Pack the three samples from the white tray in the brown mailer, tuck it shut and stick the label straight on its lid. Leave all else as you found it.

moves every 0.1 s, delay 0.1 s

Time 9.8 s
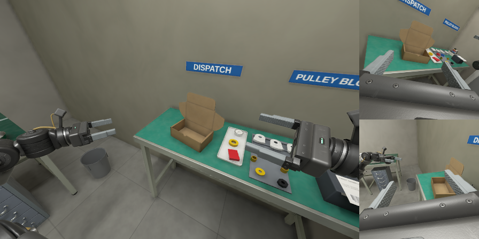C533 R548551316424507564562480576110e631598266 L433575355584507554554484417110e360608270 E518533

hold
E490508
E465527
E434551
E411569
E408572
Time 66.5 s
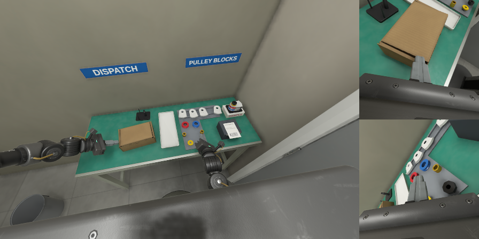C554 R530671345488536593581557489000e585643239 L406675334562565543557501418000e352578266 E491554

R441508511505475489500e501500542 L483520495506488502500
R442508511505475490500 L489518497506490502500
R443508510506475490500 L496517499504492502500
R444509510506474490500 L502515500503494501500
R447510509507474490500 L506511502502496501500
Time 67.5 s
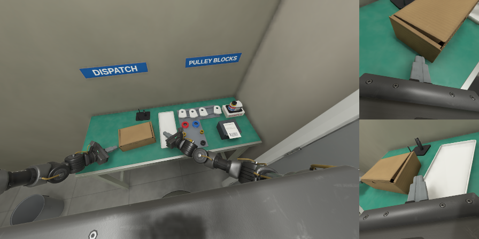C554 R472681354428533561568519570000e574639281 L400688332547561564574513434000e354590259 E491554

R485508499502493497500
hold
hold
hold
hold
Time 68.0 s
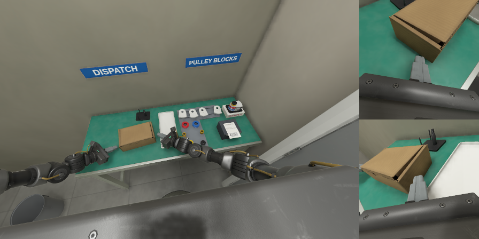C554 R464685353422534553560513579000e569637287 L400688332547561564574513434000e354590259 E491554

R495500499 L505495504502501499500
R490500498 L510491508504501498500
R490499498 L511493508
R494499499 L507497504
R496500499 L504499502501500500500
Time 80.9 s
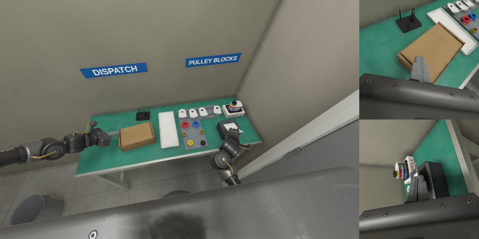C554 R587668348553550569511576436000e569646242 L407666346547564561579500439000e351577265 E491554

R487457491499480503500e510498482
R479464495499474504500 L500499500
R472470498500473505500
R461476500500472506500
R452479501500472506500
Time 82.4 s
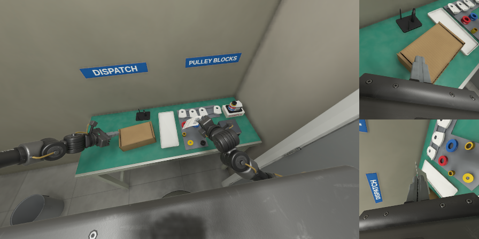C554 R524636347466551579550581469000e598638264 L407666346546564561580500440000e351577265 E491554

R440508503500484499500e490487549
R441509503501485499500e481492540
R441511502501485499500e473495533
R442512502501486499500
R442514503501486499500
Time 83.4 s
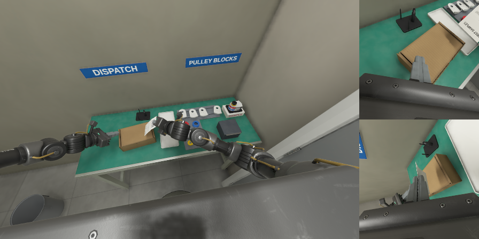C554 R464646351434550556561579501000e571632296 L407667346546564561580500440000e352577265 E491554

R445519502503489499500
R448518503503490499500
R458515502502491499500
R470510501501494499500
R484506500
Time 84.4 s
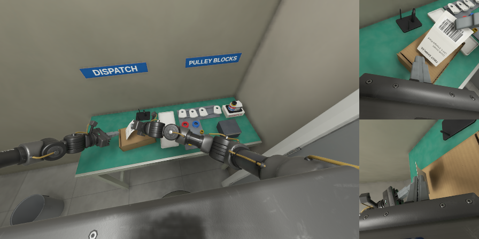C554 R431656352424549543561577520000e545626302 L407666346546564561580500440000e351577265 E491554

R504518501 L502500500
R511525502 L512502504
R517527505 L524505507
R517528505 L532513510
R513526504 L533521511
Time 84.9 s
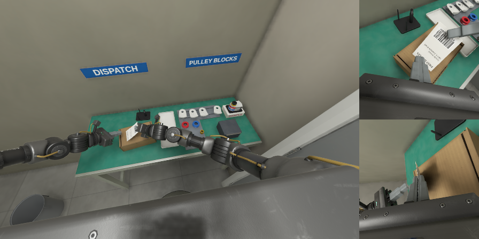C554 R434664353424549543561577520000e548628301 L410667347546564561580500440000e354579268 E491554

R508520503 L523522508
R504513502 L512518503
R501506500 L504509500
hold
hold
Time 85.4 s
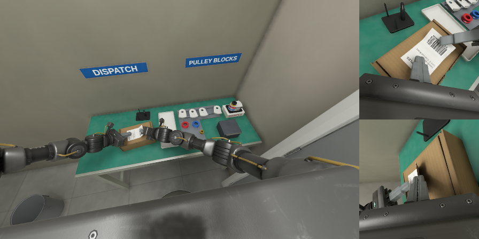C554 R439675355424549543561577520000e549629299 L422676350546564561580500440000e360587274 E491554

L500500500
hold
L500501500
L500503500
L500505500
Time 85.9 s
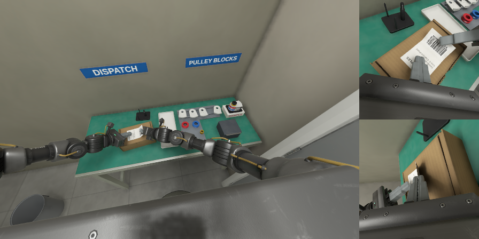C554 R439675355424549543561577520000e549629299 L422677350546564561580500440000e361587274 E491554

L500505500
L500506498
hold
hold
hold
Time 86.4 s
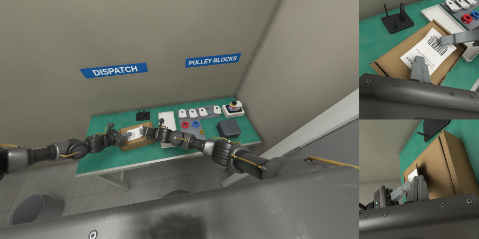C554 R438674355424549544561577520000e548629300 L422677351547563562580500440000e361588274 E491554

R500501500499500500513
hold
hold
hold
hold
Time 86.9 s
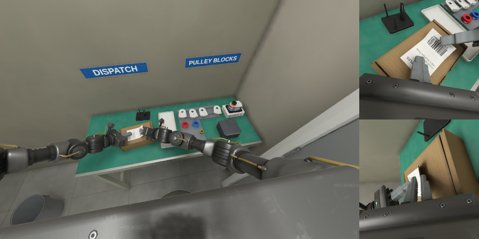C554 R438674355424548544561577520009e548629299 L422677351547563562580500440000e361588274 E491554

hold
R504497502 L499505499
R511491504 L499504499
R521484508
R532478511
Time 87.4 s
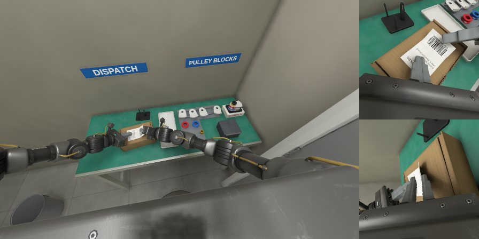C554 R440674355424549543561577519013e551629300 L422677351547563562580500440000e361588274 E491554

R542475510e542498506 L501502499
R547476505e548498502 L504500500
R544482500e544498499 L511498503
R535487496 L520498506
R522492496 L522500507
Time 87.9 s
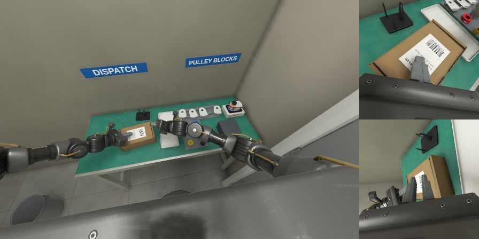C554 R461662358425549543561577519013e572628302 L424677351546564561580500440000e361588275 E491554

L515502505
R501500499 L506503502
L501504500
hold
hold
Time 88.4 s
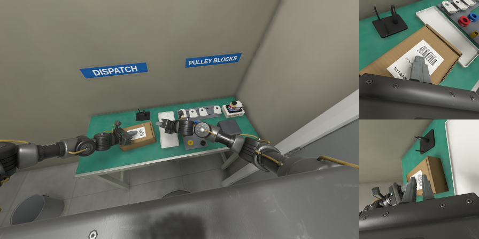C554 R467660357424549543561577519013e578628301 L430677353547564561580500440000e365590278 E491554

L502502500
L505499502e502496506
L511496504
L520495507
L522498506
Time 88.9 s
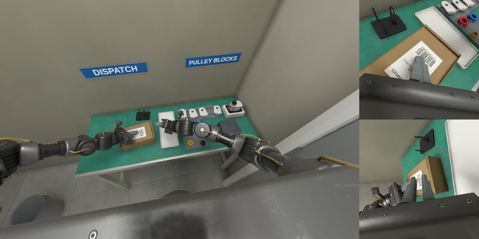C554 R467660357424549543561577519013e578628301 L433677354546564561580500440000e366589280 E491554

L517502505
L508505502
L503505501
L501504500
L500504500
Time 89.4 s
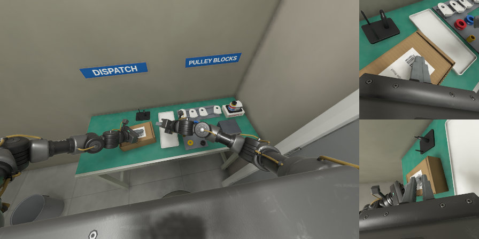C554 R467660357424549543561577519013e578628301 L440677356546564561580500440000e370592283 E491554

hold
hold
hold
hold
hold
R500500501500500500540 L496494497499501501540
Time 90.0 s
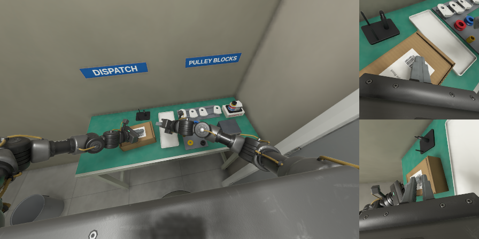C554 R467660357424549543561577519013e578628301 L440677357547563562580500440000e370592284 E491554

R500500501500500500540 L490484494499501501540
R500500500500500500540 L479474490500500500540
R500500499500500500540 L469472483500500500540
R500499499500500500540 L461474479500500500540
L459478478499500500539
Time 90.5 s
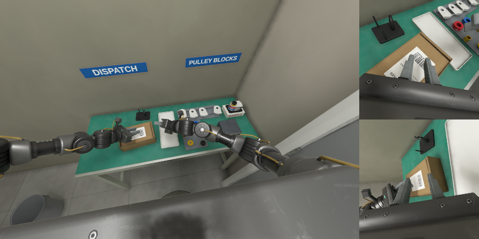C554 R467660357424549543561577519045e578628301 L432668352546564561579500439031e361584277 E491554

R500500500 L458481478e474476468
L460484479e478478469
L467488483e484484474
L477492488e489489480
L488496493e495495490
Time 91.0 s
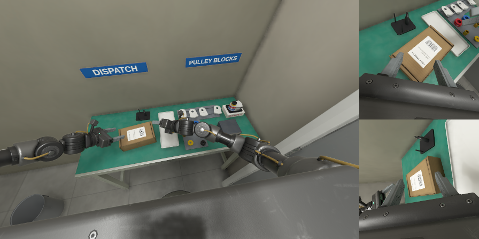C554 R467660357424549543561577519070e578627301 L413659342546565561580500439070e349573261 E491554

hold
hold
hold
hold
hold
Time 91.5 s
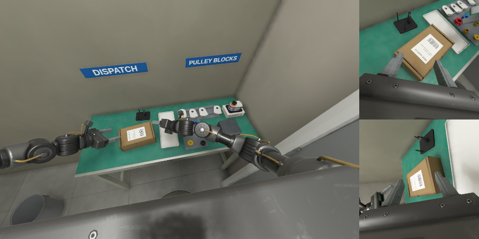C554 R467660357424549543561577519070e578628301 L408658339546565560579500439070e348572259 E491554

hold
hold
hold
hold
hold
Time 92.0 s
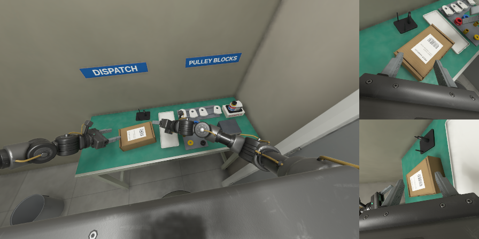C554 R467660357424549543561577519070e578628301 L408658339546565560579500439070e348572259 E491554

hold
hold
hold
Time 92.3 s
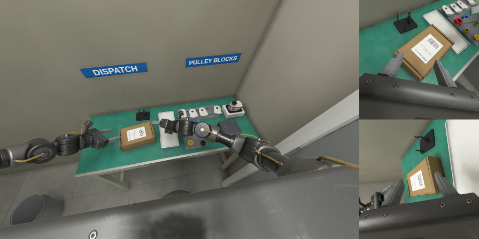C554 R467660357424549543561577519070e578628301 L409658339546565560579500439070e348572259 E491554

L500500500
done
